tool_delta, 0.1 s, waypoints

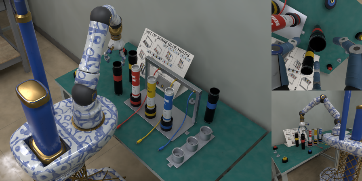R -114 1146 1508, 0 100 -1, -63 1 77, 89, tips 0 -53 147, 45 26 146, -46 26 147. Base. Camera 2132, 0 68 73, 100 0 0

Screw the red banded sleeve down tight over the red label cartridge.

R501502529500500502489t500507500i495496500m505497500 B500499500
